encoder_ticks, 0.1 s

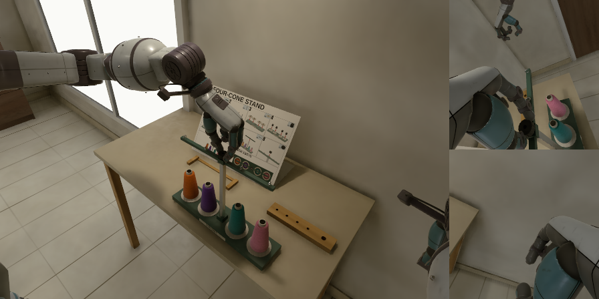R joints 87 68 -79 90 66 -49 28, 776 -497 242, -1 -1 -100, 100 0 -1, 20, tips 24 30 133, 25 87 135, 9 54 93. L joints 79 42 -65 122 67 -69 12, 577 -8 310, 1 0 -100, -48 88 0, 2, tips 8 -43 153, 36 -75 155, 9 -55 87. Torso joints 521. Base. Camera 204 -492 789, 49 62 -61, 79 -61 1
3043,2823,1145,3068,2799,1490,2368,20,24,30,133,25,87,135,9,54,93,2947,2521,1306,3431,2805,1266,2190,2,8,-43,153,36,-75,155,9,-55,87,521,0,0,2048

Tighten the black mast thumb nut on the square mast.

3044,2823,1146,3067,2799,1489,2369,21,24,29,133,25,87,135,9,54,92,2947,2521,1305,3430,2806,1266,2188,0,7,-50,152,38,-68,153,9,-55,87,520,0,0,2048
